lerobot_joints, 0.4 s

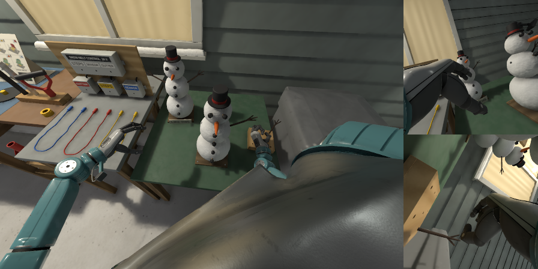R joints -25 17 12 88 -113 -43 68, 303 -567 134, 22 -97 -9, 94 19 27, 12, tips 18 28 107, 18 66 107, 7 44 74. L joints 35 22 -40 77 113 -40 -54, 511 2 239, -1 -76 -65, -58 53 -62, 85, tips 15 3 125, 21 -97 125, 4 -96 125. Torso joints 356. Base. Head -33 54. Camera 113 -40 703, 49 -32 -81, -55 -84 0
{"right_j1.pos": -24.7, "right_j2.pos": 16.8, "right_j3.pos": 11.9, "right_j4.pos": 87.6, "right_j5.pos": -113.3, "right_j6.pos": -42.5, "right_j7.pos": 68.3, "right_grip.pos": 12, "right_thumb_x.pos": 17.6, "right_thumb_y.pos": 28.1, "right_thumb_z.pos": 106.5, "right_index_x.pos": 17.9, "right_index_y.pos": 65.7, "right_index_z.pos": 107.4, "right_middle_x.pos": 6.5, "right_middle_y.pos": 43.6, "right_middle_z.pos": 73.8, "left_j1.pos": 35.3, "left_j2.pos": 22.2, "left_j3.pos": -40.4, "left_j4.pos": 77.4, "left_j5.pos": 112.8, "left_j6.pos": -40.2, "left_j7.pos": -54.4, "left_grip.pos": 88, "left_thumb_x.pos": 15.4, "left_thumb_y.pos": 3.3, "left_thumb_z.pos": 124.6, "left_index_x.pos": 20.9, "left_index_y.pos": -96.6, "left_index_z.pos": 125.5, "left_middle_x.pos": 3.6, "left_middle_y.pos": -96.1, "left_middle_z.pos": 125.2, "t1.pos": 356.1, "forward.pos": 0.0, "left.pos": 0.0, "turn_left.pos": 0.0, "pan.pos": -33.0, "tilt.pos": 54.0}

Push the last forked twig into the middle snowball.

{"right_j1.pos": -14.6, "right_j2.pos": 12.7, "right_j3.pos": 20.6, "right_j4.pos": 80.3, "right_j5.pos": -103.6, "right_j6.pos": -34.5, "right_j7.pos": 45.3, "right_grip.pos": 12, "right_thumb_x.pos": 17.6, "right_thumb_y.pos": 28.1, "right_thumb_z.pos": 106.5, "right_index_x.pos": 18.0, "right_index_y.pos": 65.8, "right_index_z.pos": 107.3, "right_middle_x.pos": 6.6, "right_middle_y.pos": 43.6, "right_middle_z.pos": 74.0, "left_j1.pos": 35.3, "left_j2.pos": 22.2, "left_j3.pos": -40.4, "left_j4.pos": 77.4, "left_j5.pos": 112.8, "left_j6.pos": -40.2, "left_j7.pos": -54.4, "left_grip.pos": 89, "left_thumb_x.pos": 14.8, "left_thumb_y.pos": 3.4, "left_thumb_z.pos": 124.5, "left_index_x.pos": 20.7, "left_index_y.pos": -97.1, "left_index_z.pos": 125.5, "left_middle_x.pos": 3.7, "left_middle_y.pos": -95.9, "left_middle_z.pos": 125.2, "t1.pos": 356.1, "forward.pos": 0.0, "left.pos": 0.0, "turn_left.pos": 0.0, "pan.pos": -32.9, "tilt.pos": 54.0}
